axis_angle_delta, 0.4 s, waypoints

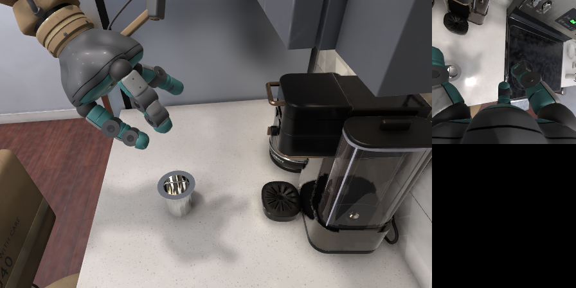R 547 -72 343, 60 -36 -72, -37 -92 15, 77, tips 0 -96 108, 22 13 125, -22 13 125. Camera 611 -379 572, 5 74 -67, 100 -9 -3

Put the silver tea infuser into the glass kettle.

position: -0.6 3.0 -3.3; rotation: -0.56 0.08 0.83 28.9; gripper: 6.7; thumb: 0.0 -0.2 0.0; index: -0.6 -0.3 -0.2; middle: 0.6 -0.3 -0.2
